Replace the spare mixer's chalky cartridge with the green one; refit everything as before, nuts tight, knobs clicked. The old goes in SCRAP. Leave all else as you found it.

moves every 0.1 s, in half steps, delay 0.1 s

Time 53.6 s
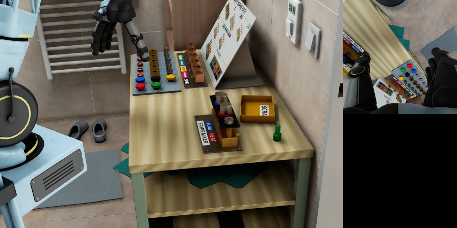C528 R453622583500600500419500558152t500408676i530590678m500590678r470590678e437487489

hold
Ri500503499r500503499
Ri500513494r500513494
Ri500521490r500521490
Ri500528482r500528482
Ri500521485r500521485
Ri500512490r500512490
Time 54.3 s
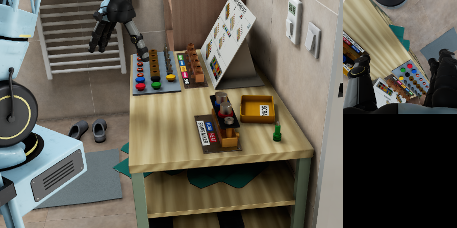C528 R453622583500600500419500558152t500408676i530611668m500590678r470611668e437487489

hold
Ri500508494r500508494
Ri500507494r500507494
R507500499500506500500t500504500m500497500
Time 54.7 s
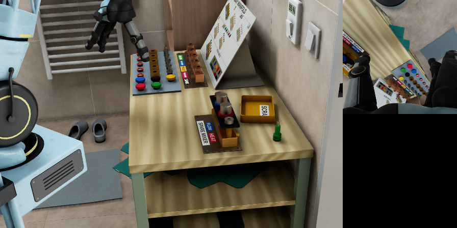C528 R453622583500600500419500558152t500407676i530619662m500590678r470619662e437487489

R517500494500516500500t500507500m500493500
R535500488500532500500t500510500m500490500
R553500481500548500500t500511500m500489500
R575500475500564500500t500510499m500489499
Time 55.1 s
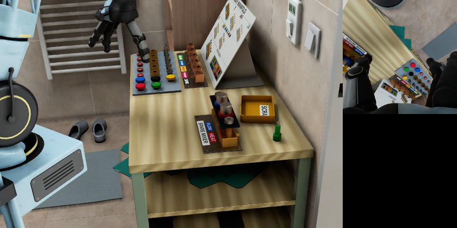C528 R456622582500600500426500567146t500414676i530624657m500583679r470624657e437487489

R590500470500580500500t500508499m500489499
R603498464500592500500t500507499m500490499
R613498462500600500500t500506500m500490500
R620500460500606500500t500507500m500489500
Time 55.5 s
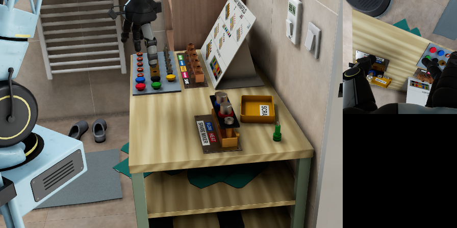C528 R474622576499600500473500596122t500425676i530624657m500569678r470624657e438487488

R622502459500610500500t500507500m500488500
R622500459500610500500t500508500m500488500
R621500459501608498500t500509500m500488500
R615504461499602497500t500509500m500488500
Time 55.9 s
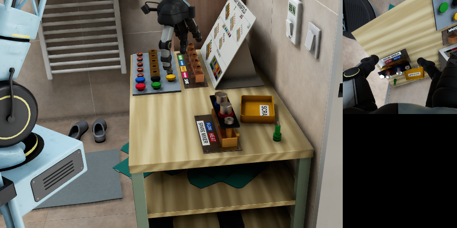C528 R499622567499600500549501587102t500432676i530624657m500556678r470624657e443489489

R608508464498594499500t500509500m500488500
R595528469500582500500t500509500m500488500
R582552473501570498500t500509500m500489500
R558560480501552498500t500510500m500495500
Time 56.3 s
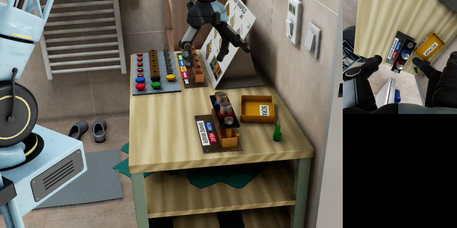C528 R522624559499600500593501536079t500441676i530624657m500543678r470624657e450493493

R535550488499532497500t500509500m500495500
R517532494501518498500t500510500
R508518497501508498500t500511500
R503510497501504498500t500512500
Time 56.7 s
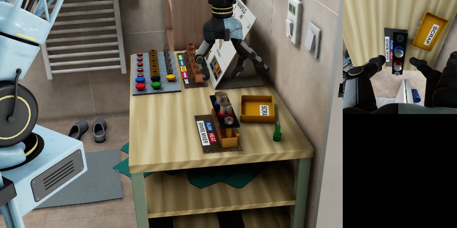C528 R531635556499600500600501509062t500451676i530624657m500536678r470624657e456499498

Rt500504499i500499500m500492499r500499500
R500500500t500514497i500497503m500475493r500497503
Rt500502500i500501499m500501501r500501499
Rt500502501m500507502
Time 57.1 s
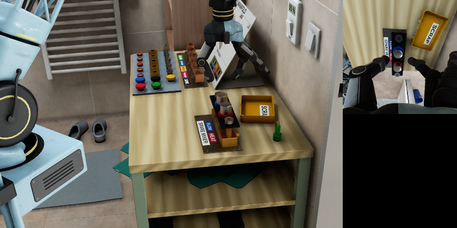C528 R531636556500600501600500507044t500461675i530623658m500527677r470623658e456499498

Rt500498501
Rm500507501
hold
Rm500500499
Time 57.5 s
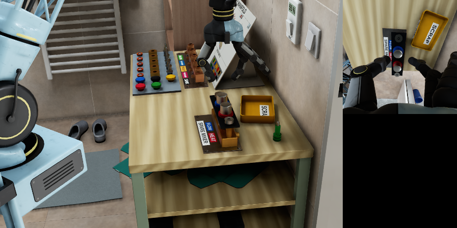C528 R531636556500600501600500507048t500463676i530625657m500534678r470625657e456499498

R497508497t500501500m500499500
R491522490m500499500
R490542487
R494556493500502500500t500501500
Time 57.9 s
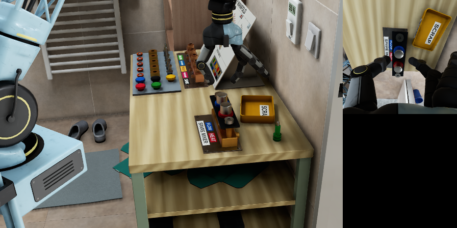C528 R530639555500600501600500507047t500463676i530625657m500534678r470625657e456499498

R497556497
R500546500
R500530500
R500518500
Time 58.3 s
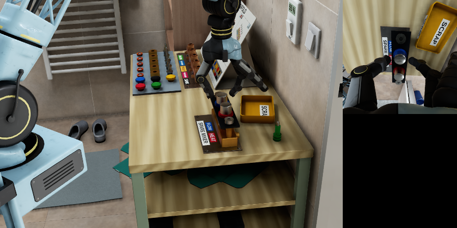C528 R530649554500600500600500506046t500464676i530625657m500534678r470625657e460503502

R500510500
R500504500
hold
hold
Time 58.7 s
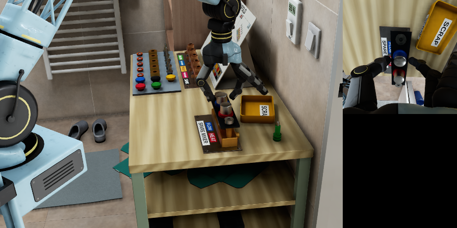C528 R530651554500600501600500506046t500464676i530625657m500534678r470625657e461504503

hold
Rt500502500m500498500
R501500503500498500500t500505500m500495500
Rm500495500
R500500500500500500500t500505500m500495500
Rt500505500m500495500
Rt500505500m500495500
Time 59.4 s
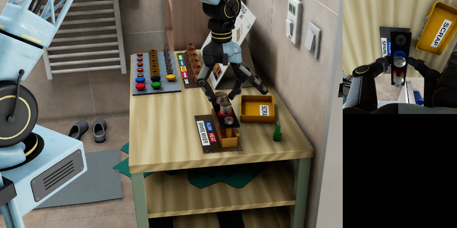C528 R530652554500600500600500507037t500468676i530625657m500529678r470625657e461504503

Rt500505500m500495500
Rt500505500m500499500
Rt500506498i500498501m500490496r500498501
Rt500518493i500495505m500470487r500495505
R500496500t500530486i500493506m500454475r500493506
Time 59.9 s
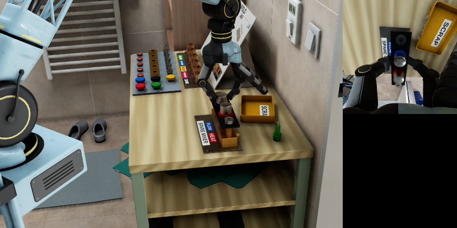C528 R530651554500600501600500507030t500473676i530624657m500526678r470624657e461504503

R500488500t500532484i500492506m500451472r500492506
R500480500t500533484i500492506m500451472r500492506
R500472500i500492506r500492506
R498470499t500532485i500492505r500492505
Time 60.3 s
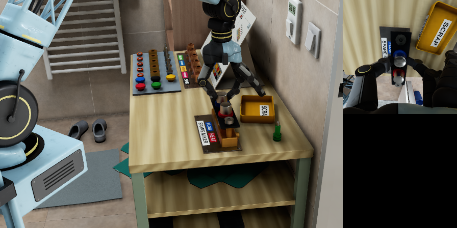C528 R530650555500600501600500507026t500475675i530615664m500524677r470615664e460503502

R496472500499496502500i500492505r500492505
R470474501500482500500i500492505r500492505
R438486503500462500500i500492505r500492505
R399502504498438499500i500492505r500492505
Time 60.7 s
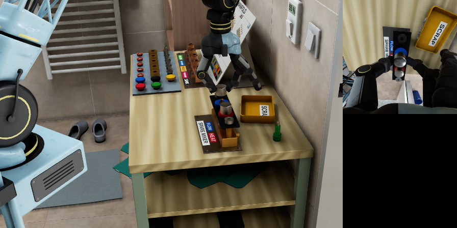C528 R528644554500600501599500512026t500475675i530607670m500524677r470607670e457500499

R375518505498422499500i500492504r500492504
R358548505500412500500
R357578506499412502500
R377602506499422502500i500497501r500497501e515520528
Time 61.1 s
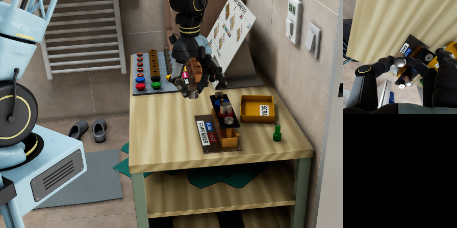C528 R503648556501600500580499560026t500475675i530598675m500524677r470598675e450495496

R401606505499438502500
R439588501499462502500
R473564502502484501500
R496538500502496501500
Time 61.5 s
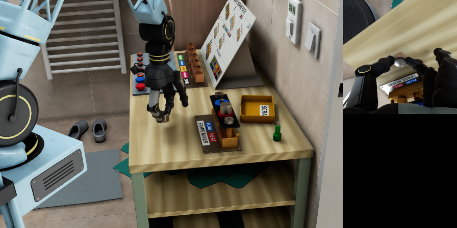C528 R483669557500600499546501589026t500475675i530595676m500524677r470595676e453500504

R501520498
R502508501
hold
R500502500
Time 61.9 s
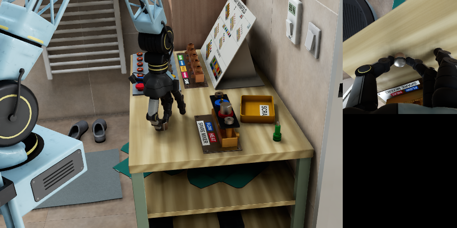C528 R482674557500600500544500590026t500475675i530595676m500524677r470595676e455503507

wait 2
Rt500517494m500473489
Rt500499500m500499500
Rm500500501
Rm500501500
Rt500500499
Rt500499500
Rt500495500i500502499m500504500r500502499
R500496500t500491501i500515492m500507500r500515492
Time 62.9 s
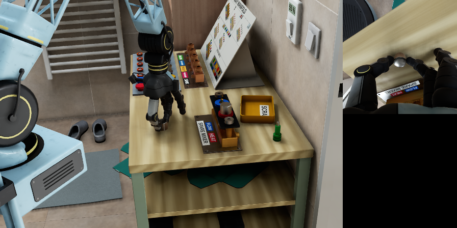C528 R482674557500600500544500590031t500472675i530595676m500527678r470595676e455503507

R500480500t500491501i500517491m500508500r500517491
R503458499500502500500t500495501i500517490m500504500r500517490
R516428493500510500500i500516489r500516489
R537406485500522500500i500514490r500514490
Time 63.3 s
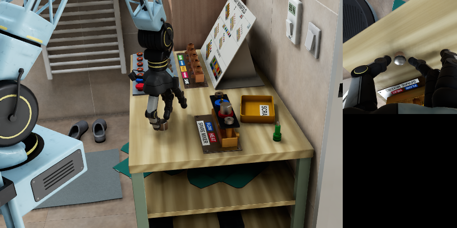C528 R482670557500600500544500590046t500464676i530610668m500534678r470610668e454501505

R567392473500540500500
R595394463500558500500i500505496r500505496
R618412455499572502500
R629436449499578502500i500502498r500502498
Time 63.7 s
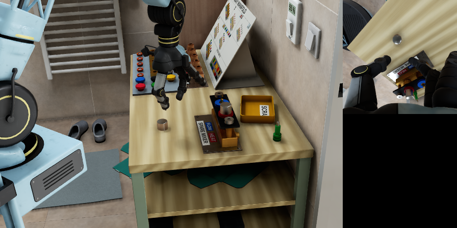C528 R494649552500600501567499575046t500464676i530623659m500534678r470623659e448492492

R631468450499578502500
R621494452498574499500
R600522461498562499500r500502498
R575540470498546499500r500503497
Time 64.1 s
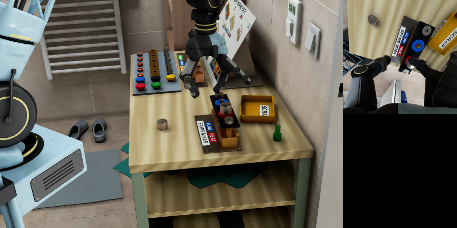C528 R520641541499600501596501528046t500464676i530624657m500534678r470622659e453493489

R542546482501526498500
R517542494501510498500
R501528498
R498518499
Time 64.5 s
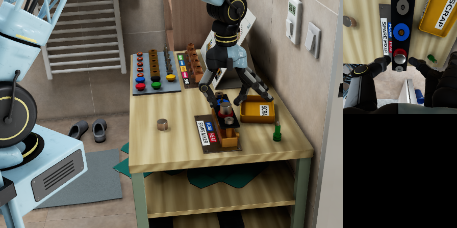C528 R531649537499600501600501506046t500464676i530625657m500534678r470622659e460499493

hold
R499502502
hold
hold
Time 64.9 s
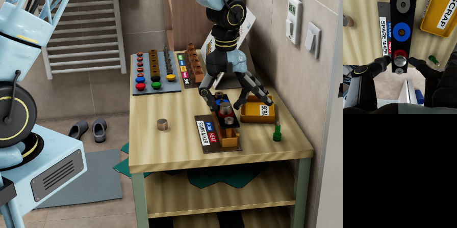C528 R531651537500600501600500506046t500464676i530625657m500534678r470622659e461500494

hold
R500500500t500502500m500499500r500502498
R501500503t500505500m500495500
Rt500505500
Rt500505500r500503497
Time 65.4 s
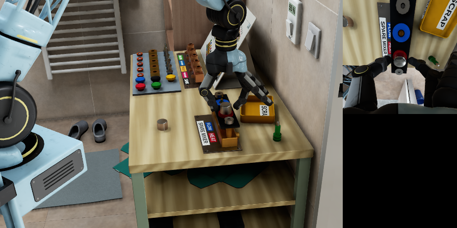C528 R531651538500600501600500506042t500466676i530625657m500531678r470621660e461500494

Rt500505500m500496500
Rt500505500m500496500
Rt500505500m500496500
Rt500505500m500496500
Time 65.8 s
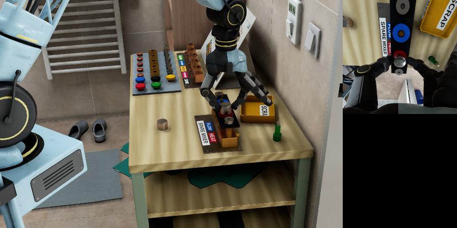C528 R531651538500600501600500506032t500471676i530625657m500527678r470621661e461500494

Rt500505498i500499501m500492498
Rt500518493i500495505m500473489r500501499
R500496500t500530486i500493506m500456477r500497502
R500490500t500533484i500493506m500452473r500493505
R500480500t500534484i500490507m500452472r500493505
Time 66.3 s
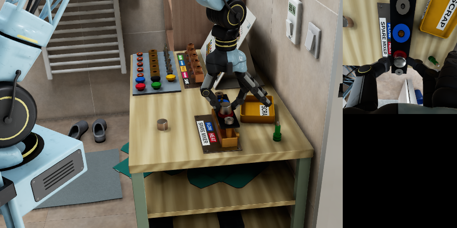C528 R531651538500600501600500506026t500474675i530619662m500524677r470617664e461500494

R501472498i500493505r500496503
R498472499i500495504r500499501
R494472500500504500500
R470476494500520500500
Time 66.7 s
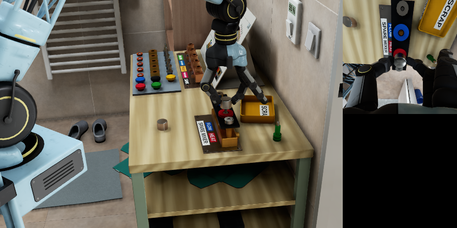C528 R531646538500600501600500506026t500475675i530607671m500524677r470608671e459498493

R440486488500538500500
R404500482500558500500i500499500r500499500
R382514478499574502500
R366542473499584502500i500498501
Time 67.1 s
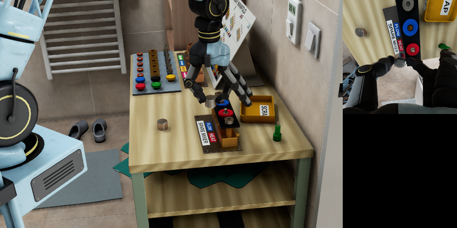C528 R516644535500600501597500474026t500475675i530608670m500524677r470607671e450493491

R366574473497586501500i500494503r500496502
R378598476497578501500t500532485i500493504r500493504
R398606480499566502500
R434592486500542500500i500495503r500494503
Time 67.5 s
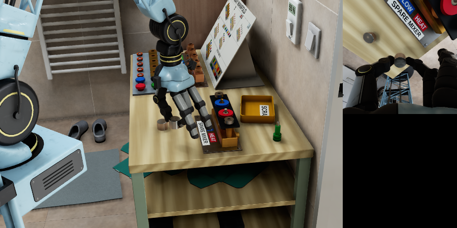C528 R490660530500600500567500425026t500475675i530602673m500524677r470603673e439491497

R468570493500520500500
R490542498
R498522499i500499500r500497501
R500508500
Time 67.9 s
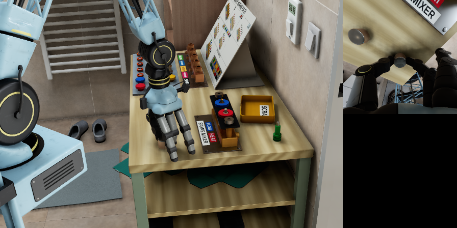C528 R484674529500600500555500416026t500475675i530598675m500524677r470598675e443497506

R500504500
Ri500498500r500498501
hold
Ri500497501
hold
